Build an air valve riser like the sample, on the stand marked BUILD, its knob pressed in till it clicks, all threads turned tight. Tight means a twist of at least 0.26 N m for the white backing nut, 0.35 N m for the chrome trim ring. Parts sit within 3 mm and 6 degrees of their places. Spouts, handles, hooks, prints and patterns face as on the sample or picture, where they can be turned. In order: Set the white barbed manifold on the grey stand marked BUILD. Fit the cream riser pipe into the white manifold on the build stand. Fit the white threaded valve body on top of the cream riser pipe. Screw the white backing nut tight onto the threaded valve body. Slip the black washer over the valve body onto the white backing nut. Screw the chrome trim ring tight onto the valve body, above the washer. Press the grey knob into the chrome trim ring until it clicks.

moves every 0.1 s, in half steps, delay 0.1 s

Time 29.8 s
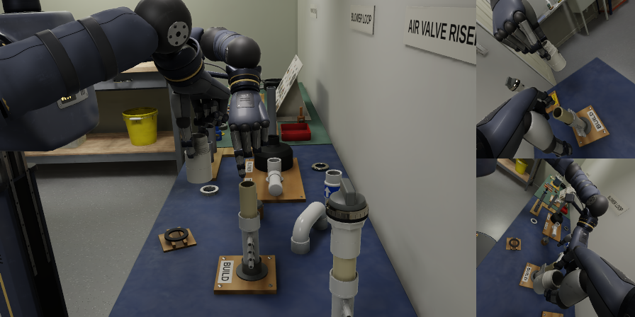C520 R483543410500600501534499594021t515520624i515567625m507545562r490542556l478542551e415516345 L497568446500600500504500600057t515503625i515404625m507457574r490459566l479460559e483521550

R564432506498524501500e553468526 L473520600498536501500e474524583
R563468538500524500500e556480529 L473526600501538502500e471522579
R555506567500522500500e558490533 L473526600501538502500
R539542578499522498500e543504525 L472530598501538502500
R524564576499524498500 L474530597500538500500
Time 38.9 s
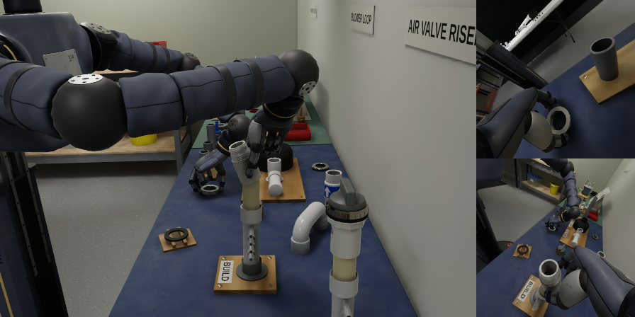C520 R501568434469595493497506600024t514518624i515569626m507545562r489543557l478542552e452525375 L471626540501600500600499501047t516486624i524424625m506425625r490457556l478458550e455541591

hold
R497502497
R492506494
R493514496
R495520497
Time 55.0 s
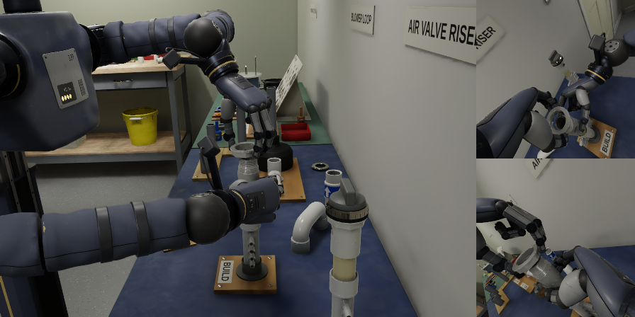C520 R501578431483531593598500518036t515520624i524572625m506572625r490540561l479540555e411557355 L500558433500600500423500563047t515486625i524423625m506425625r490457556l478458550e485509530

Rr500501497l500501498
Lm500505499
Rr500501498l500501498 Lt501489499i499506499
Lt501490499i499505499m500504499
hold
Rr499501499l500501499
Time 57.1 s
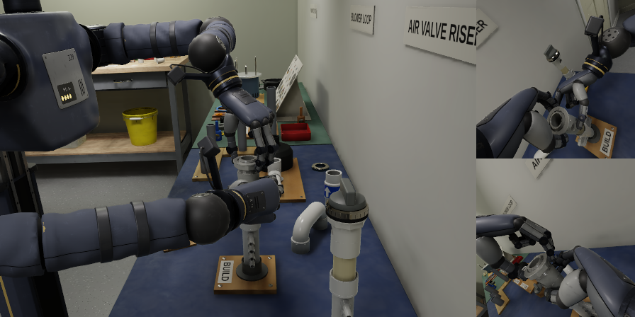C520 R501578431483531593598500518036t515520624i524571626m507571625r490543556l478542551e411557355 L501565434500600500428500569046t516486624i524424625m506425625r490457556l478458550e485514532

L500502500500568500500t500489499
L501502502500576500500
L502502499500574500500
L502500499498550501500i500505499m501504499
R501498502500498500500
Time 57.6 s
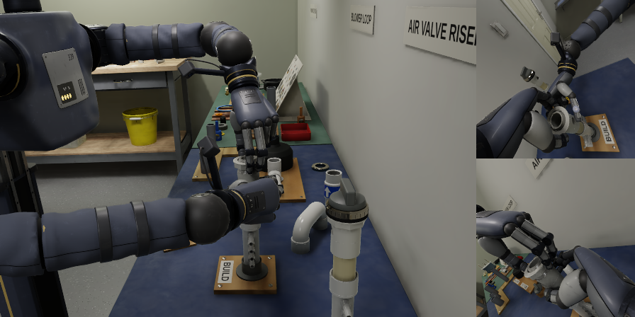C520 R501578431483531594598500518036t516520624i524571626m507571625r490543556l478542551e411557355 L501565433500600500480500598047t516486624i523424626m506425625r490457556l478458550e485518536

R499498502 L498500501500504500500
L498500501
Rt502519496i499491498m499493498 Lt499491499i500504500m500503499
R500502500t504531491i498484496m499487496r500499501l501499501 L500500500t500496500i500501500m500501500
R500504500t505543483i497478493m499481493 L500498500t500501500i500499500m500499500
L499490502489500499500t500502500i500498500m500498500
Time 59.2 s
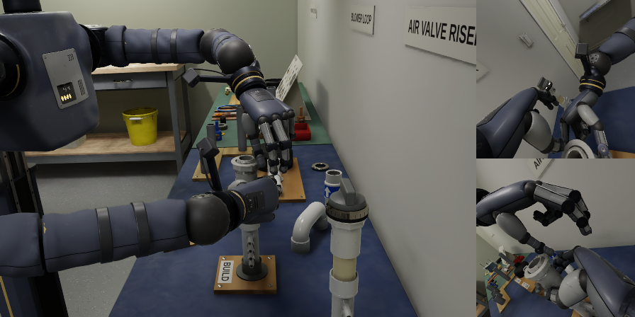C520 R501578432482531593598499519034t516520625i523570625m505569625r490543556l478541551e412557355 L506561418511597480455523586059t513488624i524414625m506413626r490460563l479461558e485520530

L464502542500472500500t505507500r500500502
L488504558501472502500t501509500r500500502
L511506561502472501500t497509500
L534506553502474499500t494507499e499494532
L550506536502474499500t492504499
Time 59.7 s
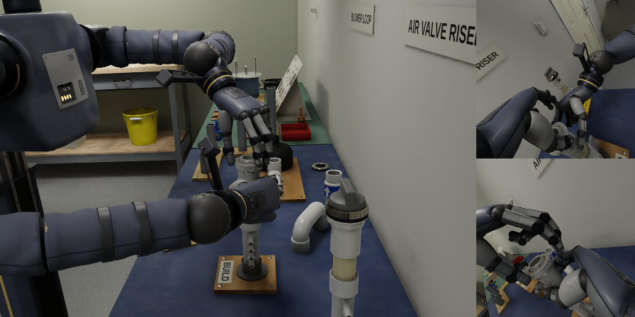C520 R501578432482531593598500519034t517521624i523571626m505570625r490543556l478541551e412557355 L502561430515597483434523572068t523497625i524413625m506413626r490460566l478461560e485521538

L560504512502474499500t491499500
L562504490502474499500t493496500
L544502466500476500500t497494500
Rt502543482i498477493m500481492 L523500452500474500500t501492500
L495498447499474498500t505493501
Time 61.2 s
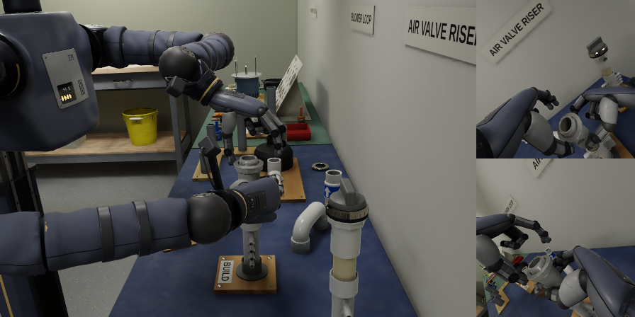C520 R502578431483531593598500518034t515521624i524570626m506570625r490543556l478541551e412557355 L508562439522597497403523511075t515503624i524413625m506413626r490460566l478461560e484523523

L555502482502474499500t499492500
L534500459502474499500t503493501e488492429
L507500446500474500500t506495501e481492414
L477500448500474500500t508499501
L453498461500474500500t507504500
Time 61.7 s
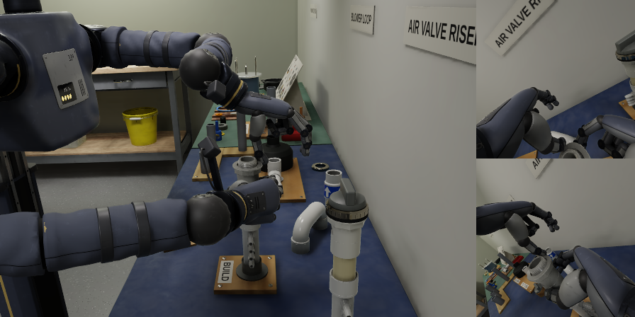C520 R501578431482531593598500519034t515521624i524570625m506570625r490543556l478541551e412557355 L517563432522597503403523487059t511488624i524413625m506413626r490460566l478461560e481522507

L440500488500474500500t505508500e483490455
L439504513500474500500t501511500e492484479
L453504539500474500500t497510500e501482498
L467506551501474504500t495509500e507484517
Rt505544482e498494499 L481508526498476513500t491508500e500482500
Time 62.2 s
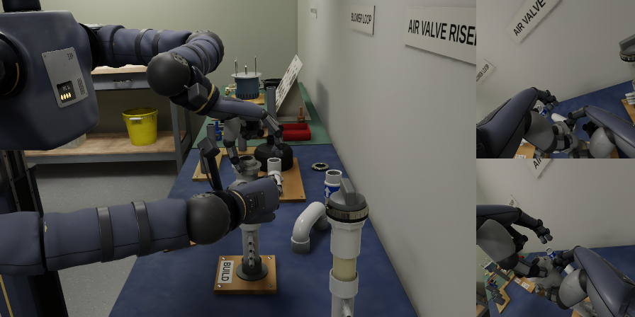C520 R501578432482531593598500519034t515521624i524570625m506570625r490543556l478541551e412557355 L505562433522597506409523466063t523492624i524413625m506413626r490460566l478461560e479519501

L489514491494476523500e491482478
L496520478491484526500t491503499e495488483
L503516489488494524500t498496500e504496507
L504510501490500517500t500494500e507502517
Lt502494501
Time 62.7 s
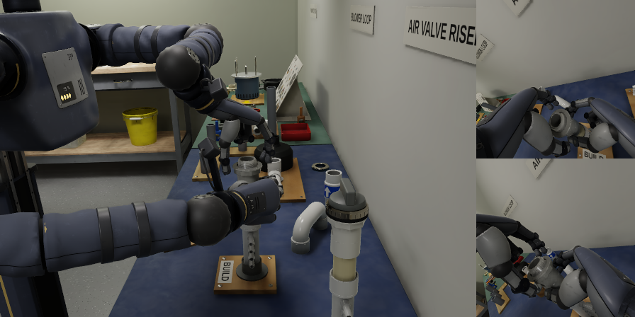C520 R501578431482531594598500519034t515521624i524570625m506570625r490543556l478541551e412557355 L501566433502600501414502450069t513497624i524413625m506413626r490460566l478461560e479516501

Lt502497500
hold
hold
hold
hold
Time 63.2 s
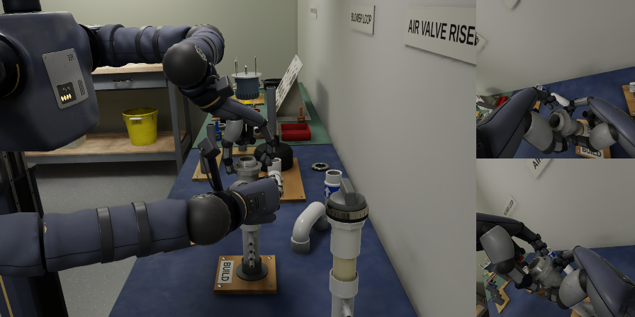C520 R501578431482531593598500519034t515521624i524570625m506570625r490543556l478541551e412557355 L501566433500600500413500450064t515493624i524413625m506413626r490460566l478461560e479516501

Rt506544482m499480491 L498502499
L495504497
L495504497
L498502501
hold
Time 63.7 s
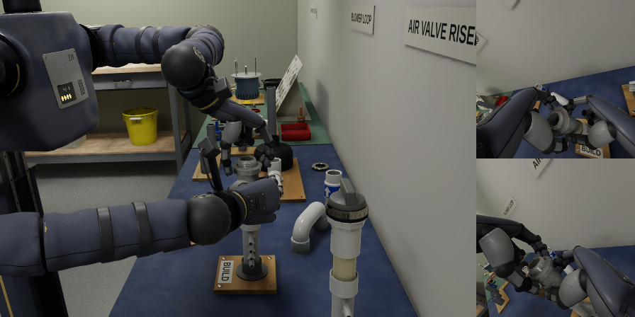C520 R501578431482531593598500519034t515521624i524570625m506570625r490543556l478541551e412557355 L501566433500600500413500450064t515493624i524413625m506413626r490460566l478461560e479517501

hold
Lt500495500i499504500m500504500
Li499505500m500505500
L500500500500502500500t500494500i500505500m500505500
Lt500495500i500505500m500505500
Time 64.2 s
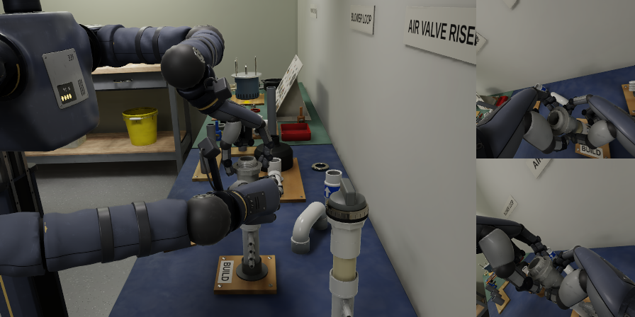C520 R501578431482531593598500519034t515521624i524570625m506570625r490543556l478541551e412557355 L500567433500600500413500451055t515488624i524418625m506418626r490460566l478461560e479517501

L500500500500506500500t500496500i500505500m500505500
L500500500500514500500t500496500i500505500m500502500
L500500500500526500500t500492500m500504499l501500499
L500500500500534500500t501475496i499511499m500512497r500500498l501500498
L500500500500538500500t502461488i498519496m500519494r500500497l501500497
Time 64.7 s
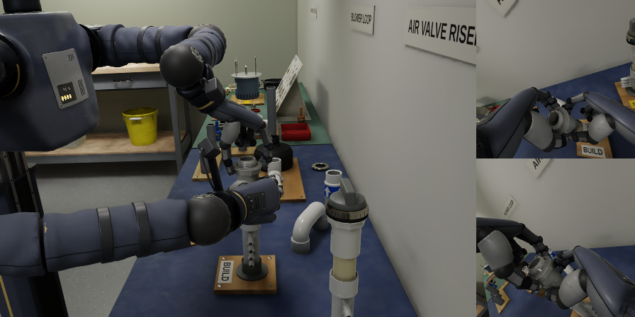C520 R501578431482531593598500519034t515521624i524570625m506570625r490543556l478541551e412557355 L501567433500600500407500463049t516485625i524421626m506421626r490460566l479461559e480516504

L500498500500540500500t502459486i498521495m500521493
L500496500500540500500t501458484i498524494m500524492r500500497l501500497
L501496502500538500500t500460485i498524494r500500497e510490535
L500496500498530501500t499460485l500500498
L500496500498520501500r500500497l500500498
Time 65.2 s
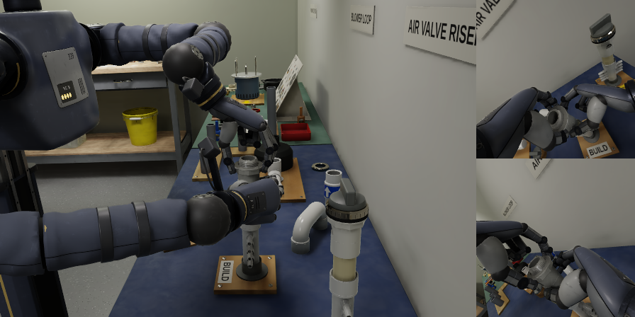C520 R501578431483531594598500518034t517520624i524570625m505570624r490543556l478541551e412556355 L501567433500600500400500499043t519481624i524423625m506423625r490460561l479461555e483515514

L498498501500514500500
L499496498499514498500t498459485m500522493r500499497l500499498
Rm500482494 L500496500499516498500
L500496500500516500500
L500496500500516500500t496459485r499499498l500499499
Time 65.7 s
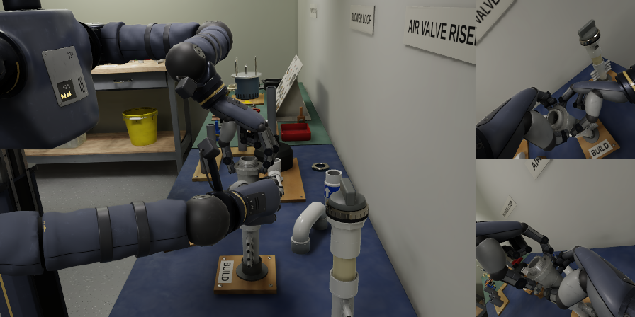C520 R501578431483531594598500517034t517520625i524569625m506569624r490543556l478541551e411556355 L501567433500600500401500510043t520481624i524423625m506423625r490459558l479460553e484515516

R500500500500500500500 L500500500500500500500
Lt494459484r500499499l500499499
hold
Lt494459484r500498499l500499499
hold
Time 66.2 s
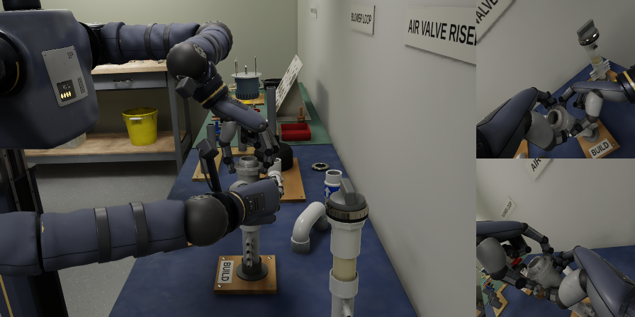C520 R502578431485531594599499516034t518520625i524569625m506569624r490543556l478541551e411556355 L501567433500600501401500510043t520481624i524423625m505423625r490458556l478459551e484515517

Rt502545481 Lt496460485i499522495m500520493
Lt496480496i499511499m500510498r500501500
L498498501t500501500i499500500m500501500l500501501
Lt500502500i499498500m501499500
Lt499502500i500498500m501498500
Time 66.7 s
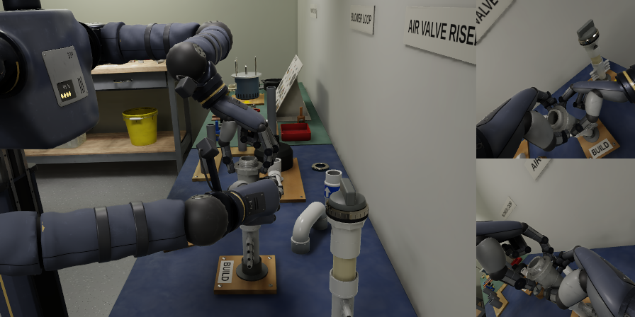C520 R501578431484531594599500516034t517520625i524569625m506569624r490543556l478541551e411556355 L501567433500600501401500510046t521483624i523421625m505423626r490458556l478459551e484515517

Lt499503500i500497500m501496500
Lt497510500i500492500m500492500r500501502l501500502
Lt496518499i500482499m501482499r500501506l501501504
Lt496518500i500484500m501482499r500501506l501501503
Lt497511500i500491500m501490500r500501503l501502503
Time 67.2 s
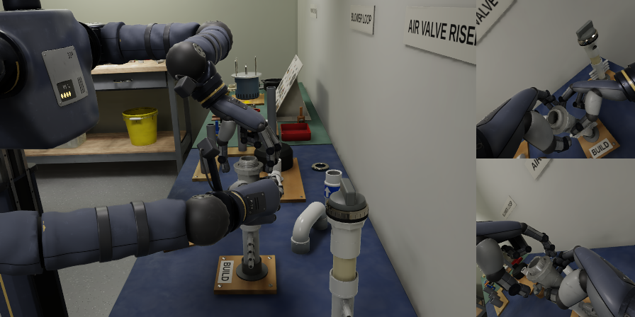C520 R501578431484531594599500517034t516520625i524570625m506569625r490543556l478541551e411556355 L501567433500600500401500511080t517500624i523404625m506405625r490459561l478460555e484515517

Li500499500r500500502l501502503
Lt499500500r500500502
Lr500500502l500500502
Lr500500502
Lr500500502l500500501
L500496500r500500502l500500501
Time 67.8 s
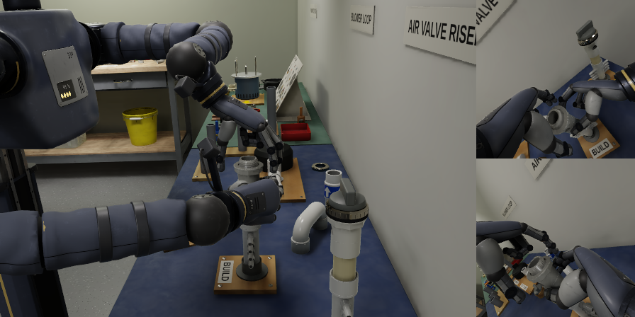C520 R501578431484531594598500517034t516520625i524570625m506569625r490543556l478541551e411556355 L501567433500600500401500511086t515504624i523403625m507403626r490460565l479461558e484515517

L500492500
L500476500l500499501
L500456500
L493438506500508500500
L483430513500522500500
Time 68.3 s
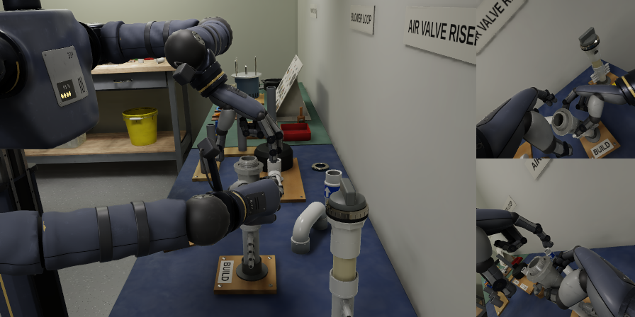C520 R501578431484531594598500517034t516520625i524570625m506570625r490543556l478541551e411556355 L500558434500600500401500514086t515504624i523403625m507403626r490460566l478461560e484511518

L465440531500540500500e505464561
L444456550500554500500
L430480562500562500500
L425504563501566502500
L424528562501566502500
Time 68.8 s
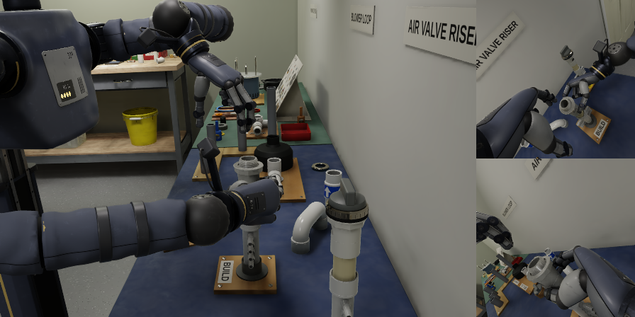C520 R501578431484531594598500517034t516520624i524570625m506570625r490543556l478541551e411556355 L485549446501600501419500559086t515504624i523403625m507403626r490460566l478461560e484508539

R500500500t502545481m499482492 L427542559501566502500
L433556555501566502500e483542592
L438566551501566502500e478542581
L445574547501566502500e474548576
L452580541501566502500e474548560
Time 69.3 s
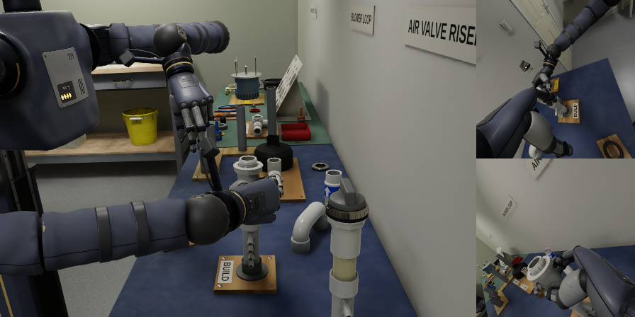C520 R501578431484531594598500517034t516520624i524570625m506570625r490543556l478541551e411556355 L469562460501600501463500593086t515504624i523403625m507403626r490460566l478461560e481516558

L458586535501566502500e476542547
L463592531501566502500e480540533
L470594525498566501500e485538519
L475598522498566501500e491538505
L482600518500566500500
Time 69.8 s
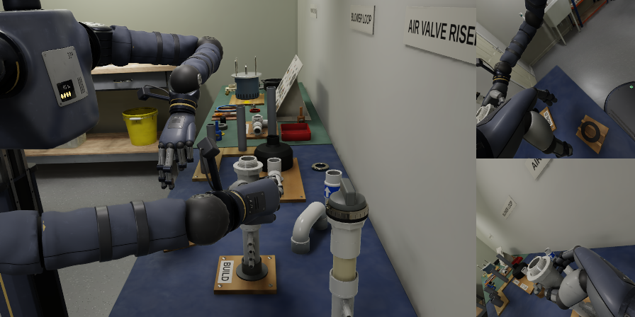C520 R501578431484531594598500517034t515520624i524570625m506570625r490543556l478541551e411556355 L458587468500600500523500597086t515504624i523403625m507403626r490460566l478461560e475528570

L485600513500566500500
L488594510499566498500
L493584506499568498500
L497566503500568500500
L498548501500566500500
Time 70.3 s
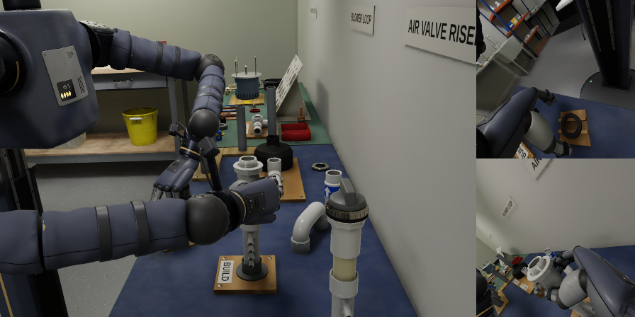C520 R501578431484531594598500517034t515520624i524570625m506570625r490543556l478541551e411556355 L455613471500600500579500561086t515504624i523403625m507403626r490460566l478461560e476542559

L500532500499558498500e512514447
L500524500500544500500e510506455
L502514499500526500500
L502506499500512500500
hold
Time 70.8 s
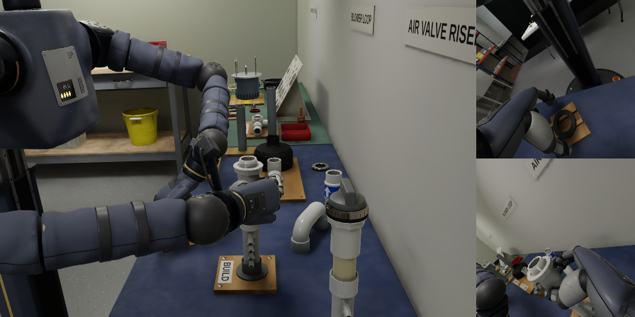C520 R501578431484531594598500517034t515520624i524570625m506570625r490543556l478541551e411556355 L455619471500600500595500531086t515504624i523403625m507403626r490460566l478461560e478544549

L500500500
Lt500499500i500502500
L500510500t500491500i500510500m500509500
L500528500t500488500i500513500m500511500
L500532500t500489500i500512500m500511500
L500522500t500489500m500512500
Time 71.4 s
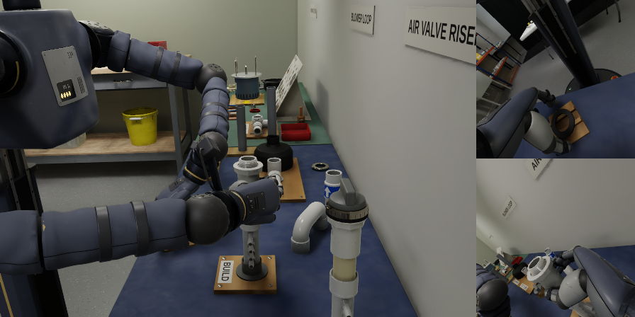C520 R501578431484531594598500517034t515520624i524570625m506570625r490543556l478541551e411556355 L455622471500600500595500531067t515494625i523414625m507411626r490460566l478461560e477547548

Lt500496500i500505500m500505500
Lt500497500i500505500m500505500
Lt499500500i500501500m500501499
Lt500494500i500501500m500503499r500500499l500500499
Lt501489499i500503500m500505499r500500497l501500497
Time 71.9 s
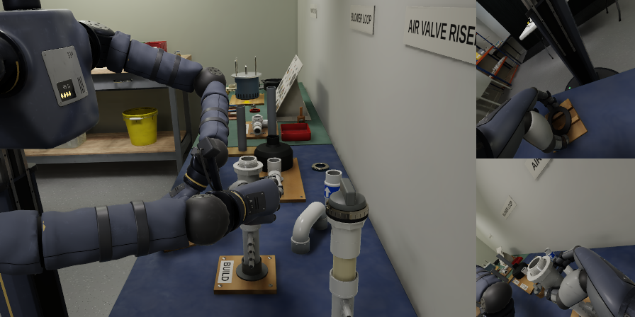C520 R501578431483531594598500517034t515520624i524570625m506570625r490543556l478541551e411556355 L455624471500600500595500531055t515490625i523419625m506419625r490460566l478461560e477548548

L500502500t501488499i500504500
Lt501488499i500507500m500507499r500500497
Lm500508499r500500497l501500498
Ll501500498
Lr500500497l500500498
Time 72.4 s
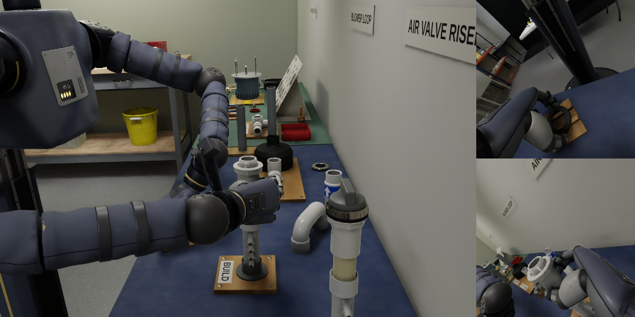C520 R501578431484531594598500517034t515520624i524570625m506570625r490543556l478541551e411556355 L455624471500600500595500531052t515487625i524420626m506421625r490460562l479461556e477548548

Li499506499r500500497l500500498
hold
Lm500506499r500499497l500499498
L500494500
L500484500
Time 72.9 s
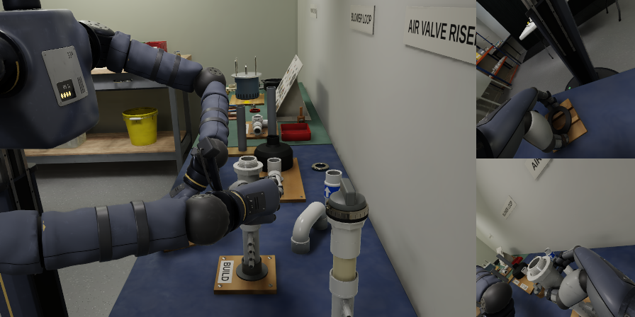C520 R501578431484531594598500517034t515520624i524570625m506570625r490543556l478541551e411556355 L455624471500600500595500531052t516487625i524420625m507421625r491459557l479460553e477548548

L504462499500492500500r499499499l500499499
L505436496500478500500
L510418491500462500500e509452537
L519408486500448500500r500499499l500499499
L527406480500438500500
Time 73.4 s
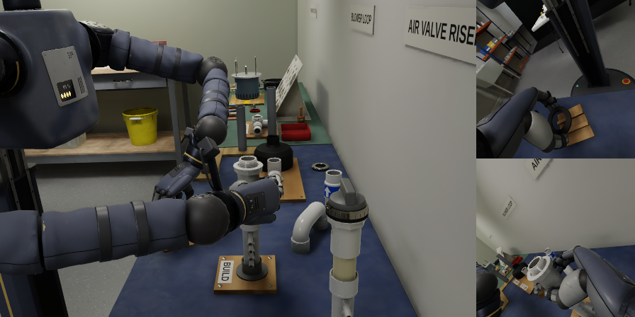C520 R501578431483531594598500517034t515520624i524570625m506570625r490543556l478541551e411556355 L457606469501600500584499554052t516487625i524420625m507421625r490458556l478459552e478538555

L532408474498436501500
L539412468498436501500
L543416462500436500500e508444506
L547422459501436502500e510440499
L548424457501436502500
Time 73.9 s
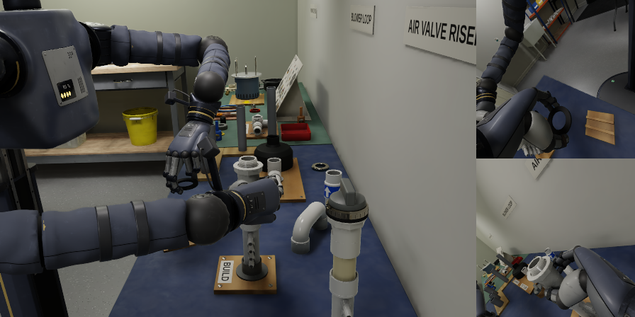C520 R501578431483531594598500517034t515520624i524570625m506570625r490543556l478541551e411556355 L468583461501600500539500592052t516487625i524420625m507421625r490458556l478458551e480524560

L554428455500436500500
L558432454500436500500
L561436451500436500500
L562440449500436500500
L564446446500436500500
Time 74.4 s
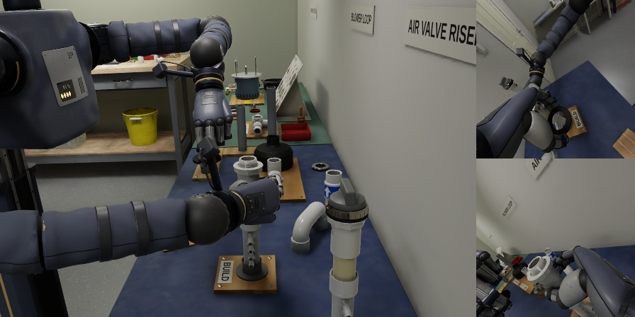C520 R501578431483531594598500517034t515520624i524570625m506570625r490543556l478541551e411556355 L484565448500600500480500598052t516487625i524420625m506421625r490458556l478458551e483511551

L567452443500436500500e509458437
L564462446500436500500e506462427
L559478452499436498500e504474426
L543496462499444498500e502488441
L527512478500458500500e501498452
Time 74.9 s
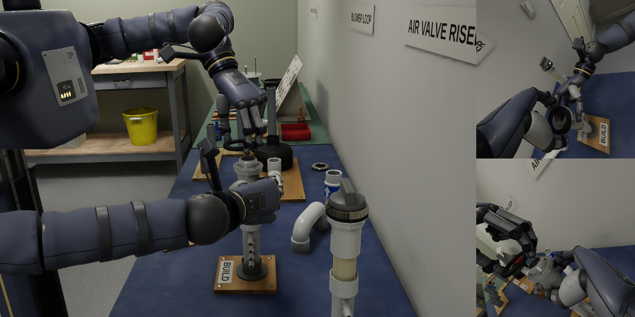C520 R501578431484531594598500517034t515520624i524570625m506570625r490543556l478541551e411556355 L499556434500600500430500572052t516487625i524420625m507421625r490458556l478458551e484503533

L514516490500474500500
L506510498
L501504502499498498500
hold
hold
